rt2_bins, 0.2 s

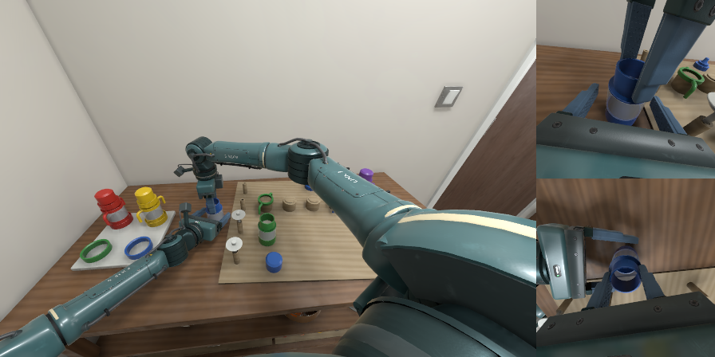R 594 -160 909, 0 0 -100, 90 -45 1, 46. L 595 -160 866, 63 -72 -30, -76 -66 -1, 88. Base. Head -35 34. Camera 102 -51 1334, 68 -47 -56, -57 -82 0

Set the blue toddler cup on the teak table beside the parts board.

0 128 128 129 128 128 127 69 128 128 128 128 128 128 141 128 128 128 128 128
